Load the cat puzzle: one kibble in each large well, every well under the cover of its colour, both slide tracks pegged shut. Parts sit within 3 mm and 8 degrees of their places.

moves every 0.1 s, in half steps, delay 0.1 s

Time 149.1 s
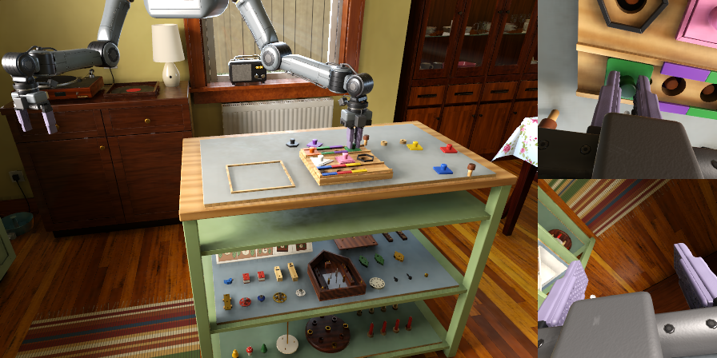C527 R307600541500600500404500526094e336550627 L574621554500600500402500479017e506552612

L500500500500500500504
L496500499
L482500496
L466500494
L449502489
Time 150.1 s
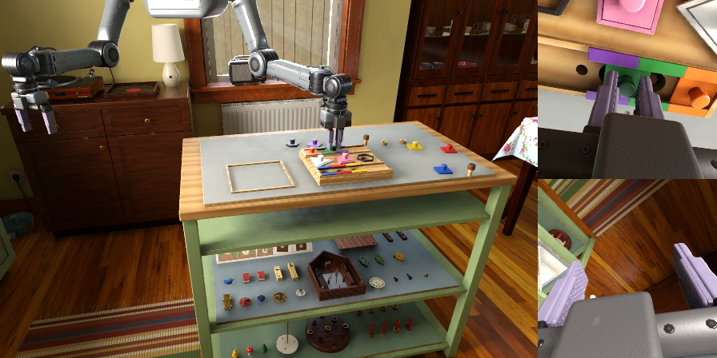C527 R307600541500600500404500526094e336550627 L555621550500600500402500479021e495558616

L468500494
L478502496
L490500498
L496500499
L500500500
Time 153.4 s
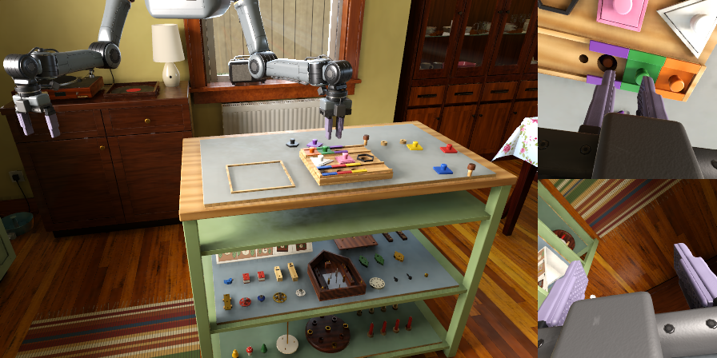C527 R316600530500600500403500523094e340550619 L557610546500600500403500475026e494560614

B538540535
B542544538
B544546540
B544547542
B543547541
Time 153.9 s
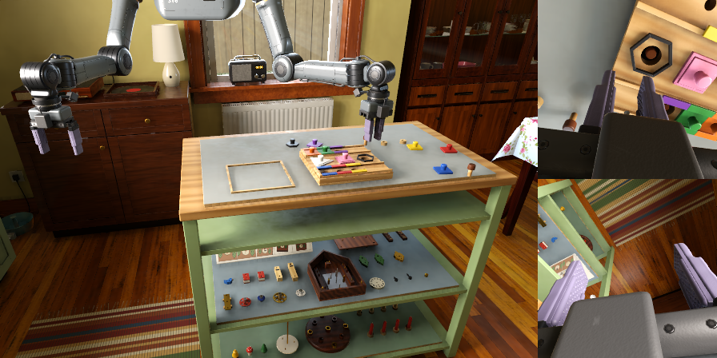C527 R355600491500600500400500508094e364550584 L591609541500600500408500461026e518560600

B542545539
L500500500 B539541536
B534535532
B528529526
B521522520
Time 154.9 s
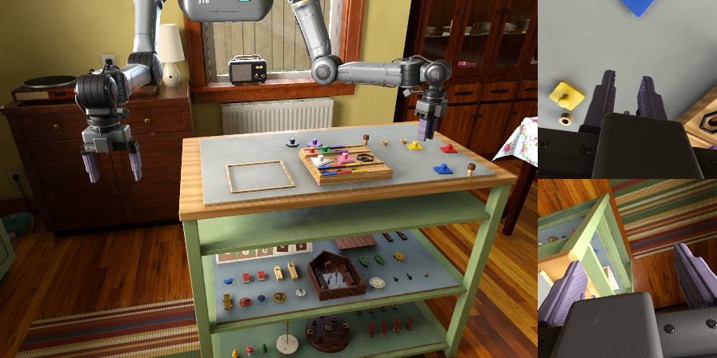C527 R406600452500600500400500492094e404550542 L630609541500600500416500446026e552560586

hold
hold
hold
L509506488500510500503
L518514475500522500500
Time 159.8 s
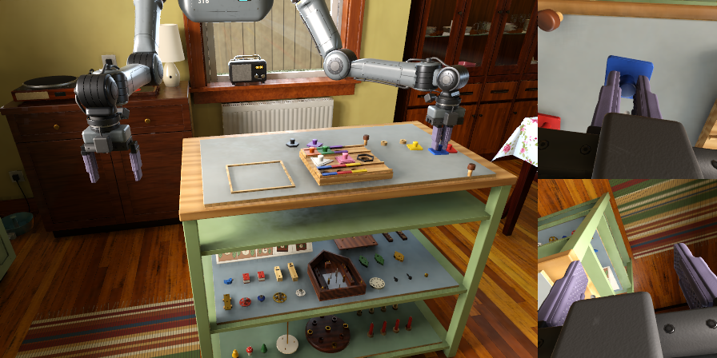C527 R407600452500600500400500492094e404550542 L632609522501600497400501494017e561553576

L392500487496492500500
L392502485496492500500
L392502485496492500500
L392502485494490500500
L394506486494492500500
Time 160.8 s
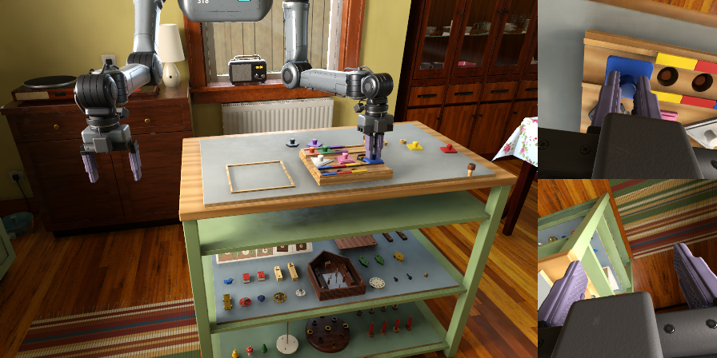C527 R406600452500600500400500492094e404550542 L581615516503599489402501480017e526565594

L501508498
hold
hold
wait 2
L501506503
L501514503
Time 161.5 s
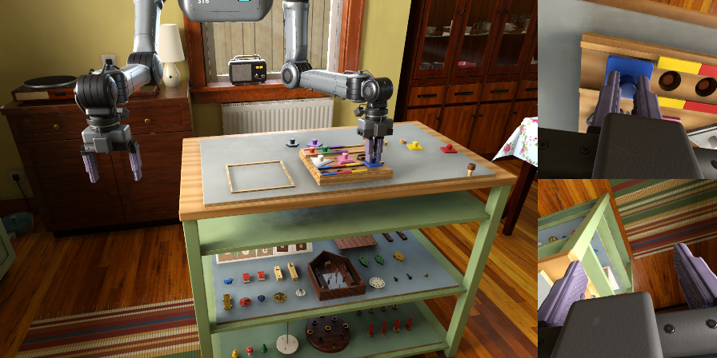C527 R406600452500600500400500492094e404550543 L582617516502599488402500480017e525565594

L500512504
L499506504
L499504504502500501500
L499506502506500502500
L500508500514500503500
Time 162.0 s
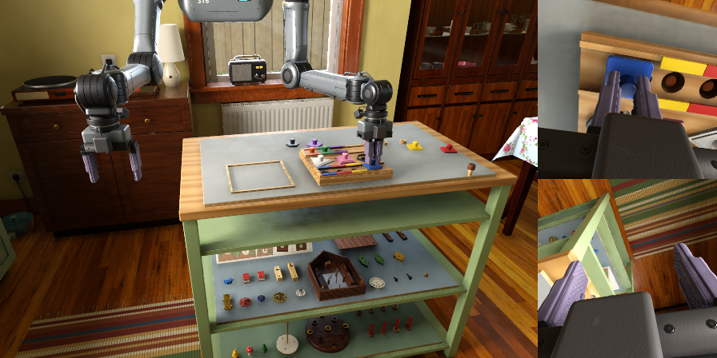C527 R406600452500600500400500492094e404550543 L582619516502599488402500480017e525565594

L501508498522500504500
L501504498516500502500
hold
hold
hold
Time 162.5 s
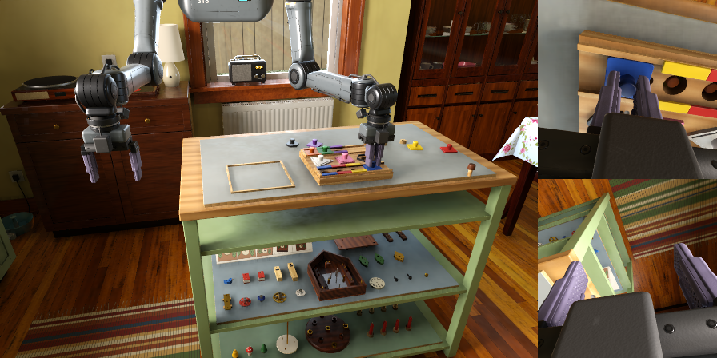C527 R407600452500600500400500491094e404550543 L582621516500600500402501480017e532565591

L501500498500500500510
L500500500500500500504
L498500499
L481500495
L460500491
L442500489
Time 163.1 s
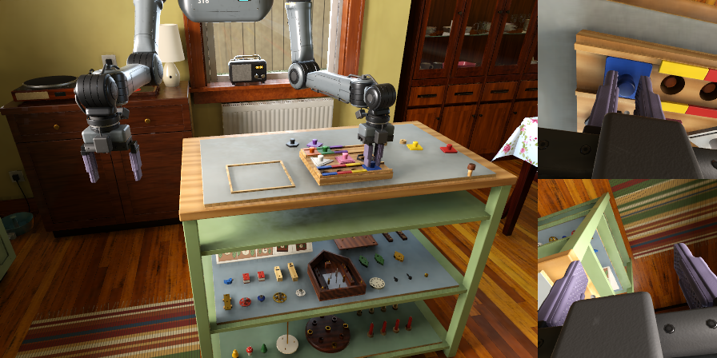C527 R407600452500600500400500492094e404550543 L580621515501600500402501480021e531565591

L430500486
L423500484
L423500484
L427500485
L429500484
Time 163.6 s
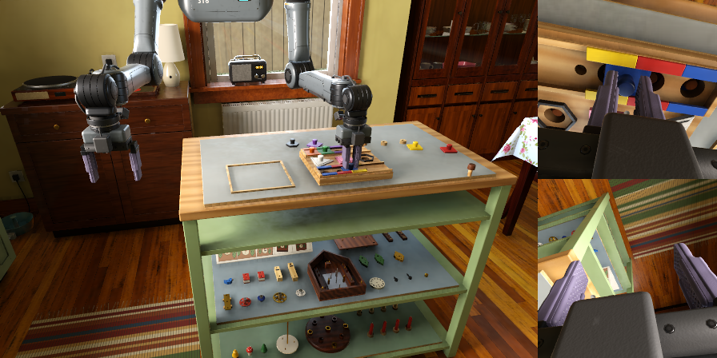C527 R406600452500600500400500492094e404550542 L561621512501600500402501480021e527566595

L437500487
L449500489
L462500492
L474500495
L488500498
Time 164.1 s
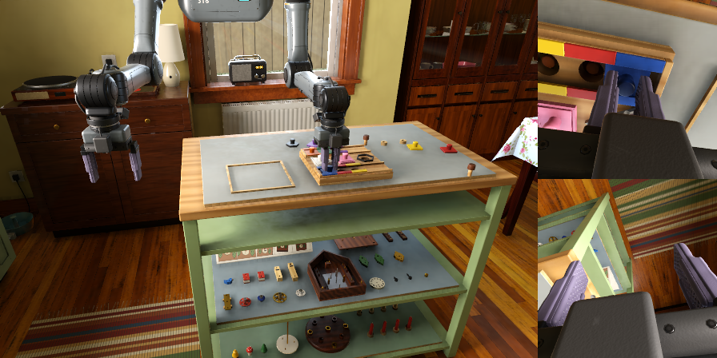C527 R406600452500600500400500492094e404550542 L546621508501600500402501480021e526566597

hold
hold
L500500500499500502505
hold
L500500500500500500500
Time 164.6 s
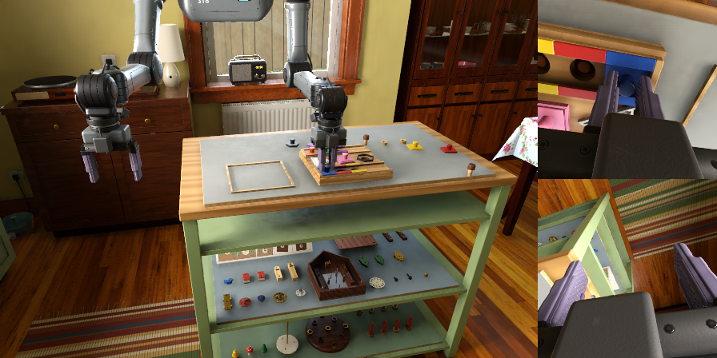C527 R406600452500600500400500492094e404550543 L544621508500600500402500480021e526566597

hold
hold
hold
L504486501
L509464504
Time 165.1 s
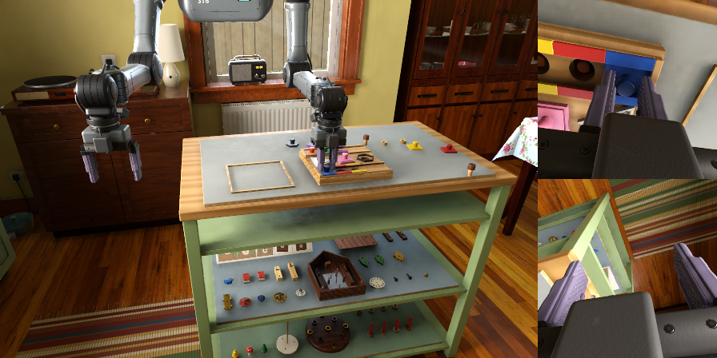C527 R406600452500600500400500492094e404550543 L544621508500600500402500480026e526566597

L533458515500502500503
L567468532500504500500
L590482545500506500500
L597494549500506500500
L597498548500506500500
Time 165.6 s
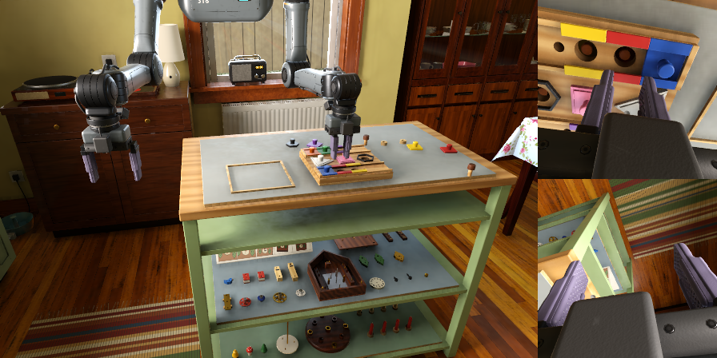C527 R406600452500600500400500492094e404550543 L557613514500600500401500483029e525566598

L597500548
L597500548501504498500
L597500548501506498500
L599500548501506498500
L599500548500504500500
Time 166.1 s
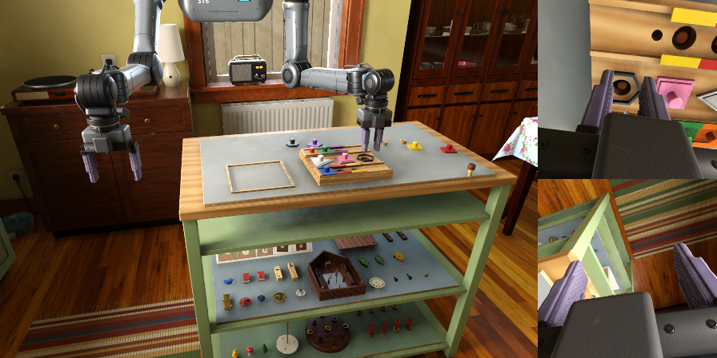C527 R406600452500600500400500492094e404550543 L584612527500600499401500488029e526566596

L599498548500504500500
L597500548501506498500
L597500548501506498500
L597500548
L598498546500504500500
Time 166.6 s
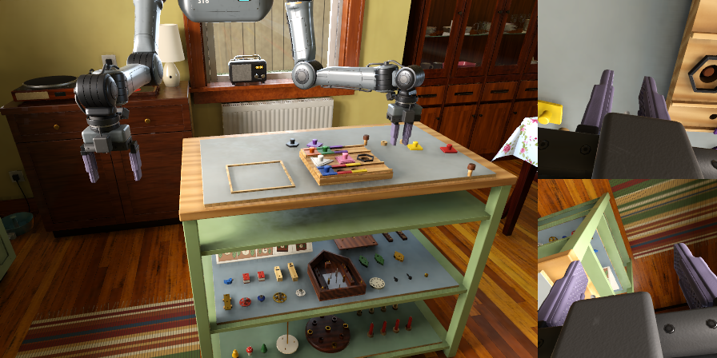C527 R406600452500600500400500492094e404550543 L611613541500600500400500493029e537564590

L597498548501506498500
L599498548501506498500
L599500550500504500500
L597500548500504500500
L597500548501506498500
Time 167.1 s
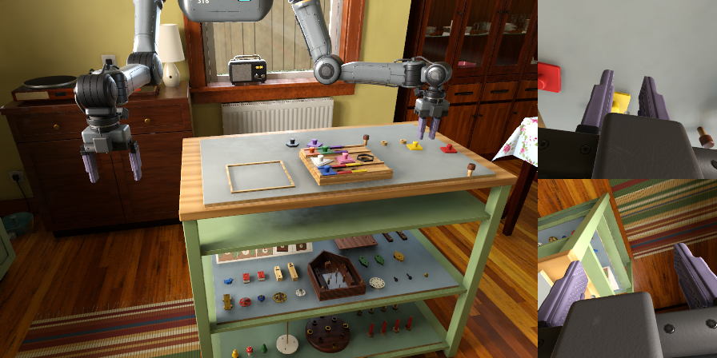C527 R406600452500600500400500492094e404550543 L639613554499600499400499498029e556559588

L596506547501506498500
L593514544501504498500
L575524535501504498500
L543532521
L518528509500502500500
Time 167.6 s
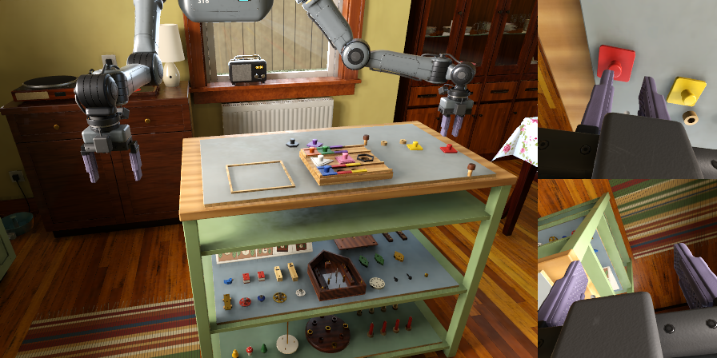C527 R407600452500600500400500492094e404550543 L663616566500600500400500502029e579546591

L503514503
hold
L500502500
hold
hold
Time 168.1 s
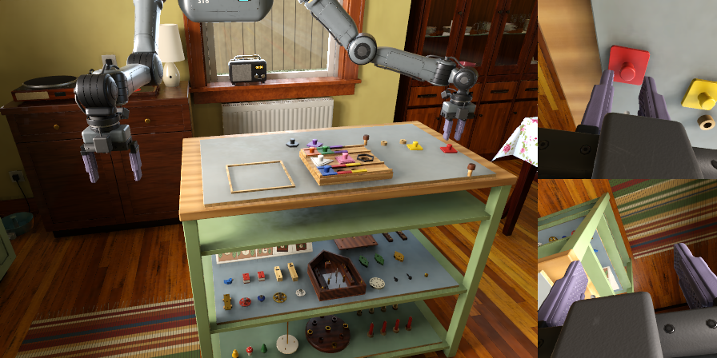C527 R406600452500600500400500492094e404550543 L666619567500600500400500503029e582543591

L500512500
L497526501
L497530501
L500528500
L502522501
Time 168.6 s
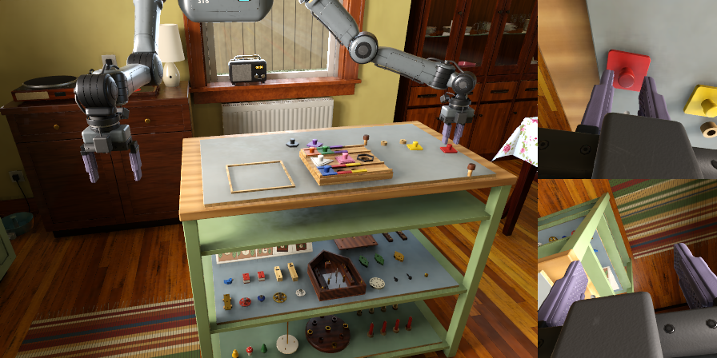C527 R406600452500600500400500492094e404550543 L665624567500600500400500503029e584542591

L500516500
L500508500
hold
hold
L500500500500500500485
hold
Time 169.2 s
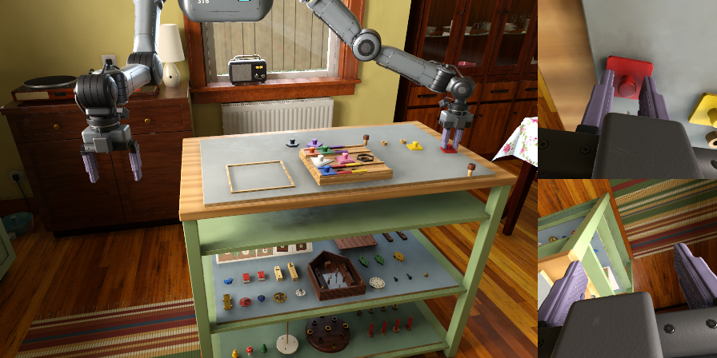C527 R406600452500600500400500492094e404550543 L666628567500600500400500503029e585540591

hold
hold
hold
hold
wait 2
L499474497498500499496
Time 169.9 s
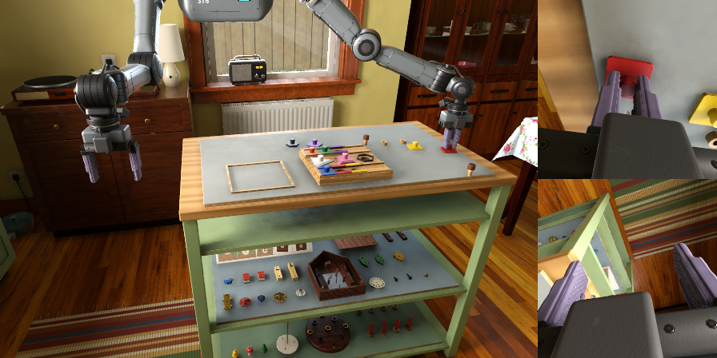C527 R406600452500600500400500492094e404550543 L666628567500600500400500503017e585540591

L495448496498498499500
L479430488498496499500
L459424474497494501500
L434442460497492501500
L417466449497494501500
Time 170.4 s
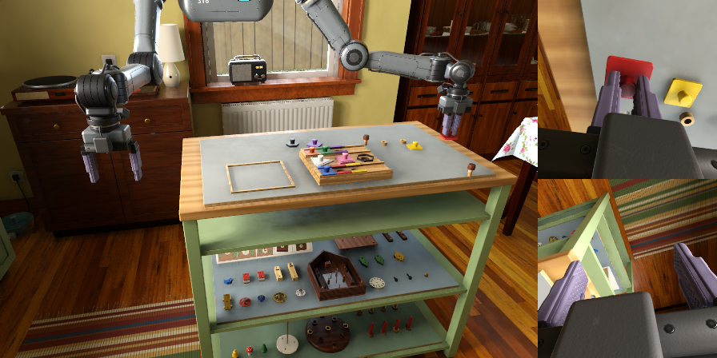C527 R406600452500600500400500492094e404550543 L660612563501600498400501500017e575548591

L407488446497494501500
L406498443497494501500
L408502444496492500500
L408502444496492500500
L408502444497494501500
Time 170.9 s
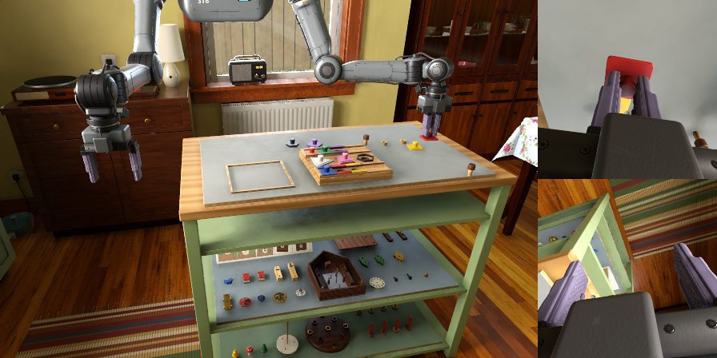C527 R406600452500600500400500492094e404550542 L635609548501600495400501493017e553559586

L409500442497494501500
L409500442496494500500
L408500444496494500500
L410500445496494500500
L412500445497494501500
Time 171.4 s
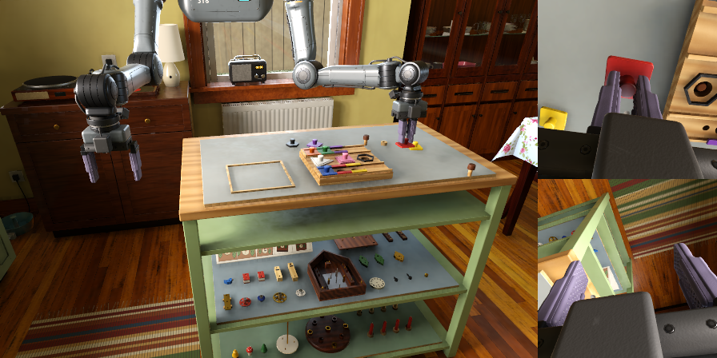C527 R406600452500600500400500492094e404550542 L609609533502600492401501487017e535564586

L410502445497494501500
L410504445496494500500
L415516449496494500500
L427528455496494500500
L455536472
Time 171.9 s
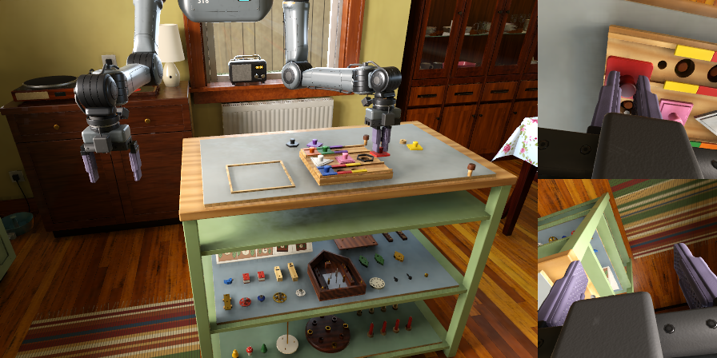C527 R406600452500600500400500492094e404550542 L585611518502599489402500481017e526565592

L485538490
L501524498
hold
hold
hold
L502508501
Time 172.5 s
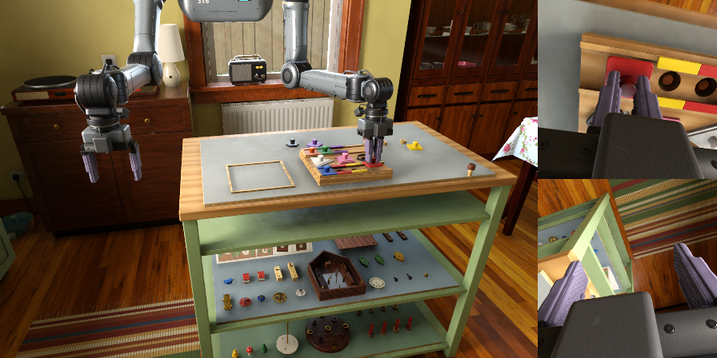C527 R406600452500600500400500492094e404550543 L582617515502599488402500480017e525565593

L502514501
L500510504
L498506506
L499504504502500501500
L500506500506500500500
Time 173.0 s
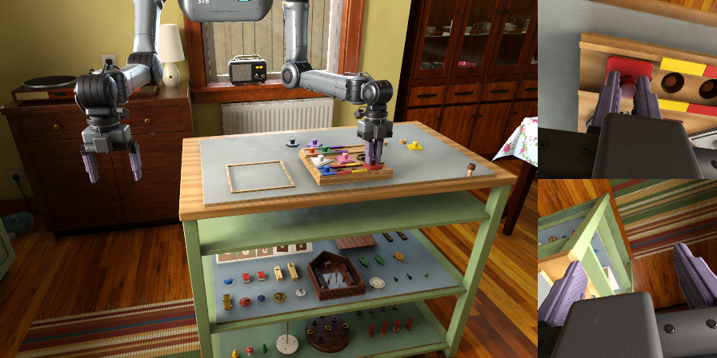C527 R406600452500600500400500492094e404550543 L582619516502599488402500480017e525565594

L501508498514500503500
L501506496520500503500
L501502496516500504500
L500500500
hold
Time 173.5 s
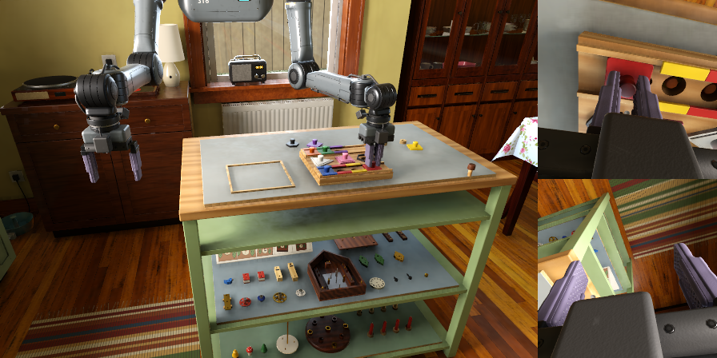C527 R407600452500600500400500492094e404550543 L582621515500600500402500480017e532565591

hold
L501500498500500500510
L501500498500500500504
L498500499
L484500498
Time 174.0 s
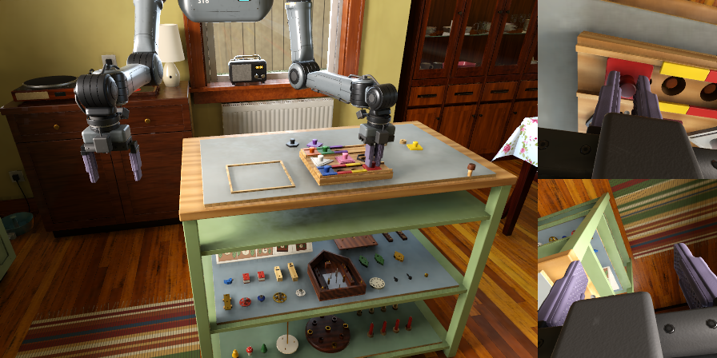C527 R406600452500600500400500492094e404550543 L582621515500600500402500480021e532565591

L466500494
L449500489
L437500487
L432500487
L436500489
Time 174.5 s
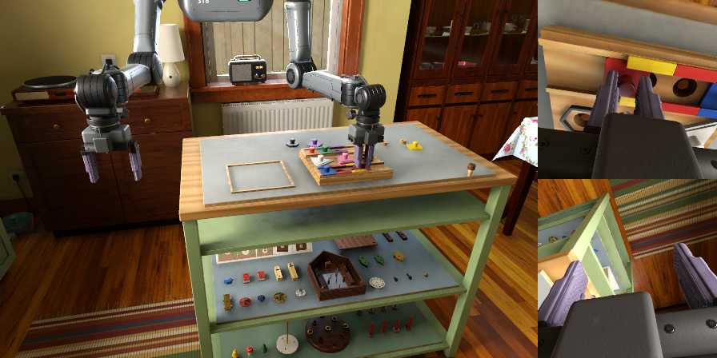C527 R406600452500600500400500492094e404550542 L571621513500600500402500480021e529565593

L446500490
L456500492
L467500492
L477500493
hold
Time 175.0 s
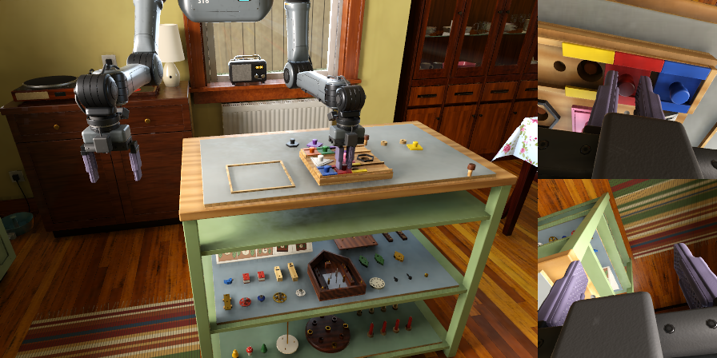C527 R406600452500600500400500492094e404550543 L557621511500600500402500480021e527566596

L498500499
hold
hold
L500500500500500500505
hold
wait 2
